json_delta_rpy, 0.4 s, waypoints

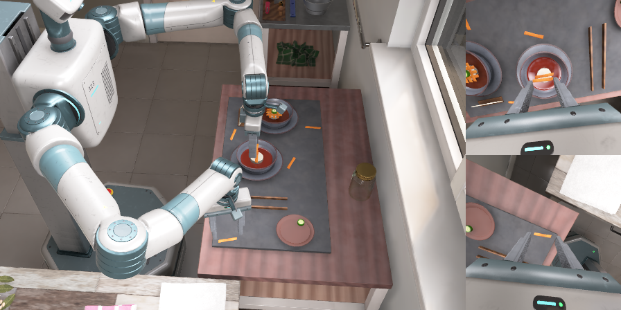R 538 -267 68, 0 0 -100, -94 -33 0, 64. L 577 63 83, 0 0 -100, 0 -100 0, 54. Base. Camera 677 -1031 1255, -10 66 -74, 99 14 -1

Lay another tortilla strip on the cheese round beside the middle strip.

{"right": {"position": {"x": 0.1, "y": -0.1, "z": -0.3}}, "left": {"position": {"x": -10.8, "y": -5.1, "z": -18.7}, "rotation": {"roll": -0.2, "pitch": 0.0, "yaw": 4.3}, "grip": 0.41}}
